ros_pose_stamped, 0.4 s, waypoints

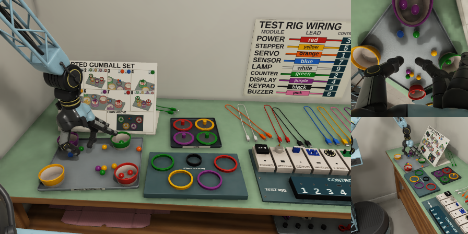R 660 147 72, 3 -2 -100, 79 -61 4, 28, tips 0 -27 176, 30 124 157, 0 24 178, -30 119 162. Camera -47 -240 679, 84 7 -54, 9 -100 1
pose: {position: {x: 0.6596, y: 0.1472, z: 0.0718}, orientation: {x: 0.897, y: 0.443, z: 0.012, w: 0.015}}
gripper: {position: 0.0278}
thumb: {thumb_x: 0.0000, thumb_y: -0.0268, thumb_z: 0.1758}
index: {index_x: 0.0303, index_y: 0.1240, index_z: 0.1574}
middle: {middle_x: 0.0000, middle_y: 0.0243, middle_z: 0.1783}
ring: {ring_x: -0.0303, ring_y: 0.1194, ring_z: 0.1616}

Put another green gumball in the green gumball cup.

pose: {position: {x: 0.5926, y: 0.0630, z: 0.0616}, orientation: {x: 0.922, y: 0.385, z: 0.016, w: 0.031}}
gripper: {position: 0.0284}
thumb: {thumb_x: 0.0000, thumb_y: -0.0278, thumb_z: 0.1757}
index: {index_x: 0.0303, index_y: 0.1247, index_z: 0.1567}
middle: {middle_x: 0.0000, middle_y: 0.0244, middle_z: 0.1782}
ring: {ring_x: -0.0303, ring_y: 0.1242, ring_z: 0.1566}
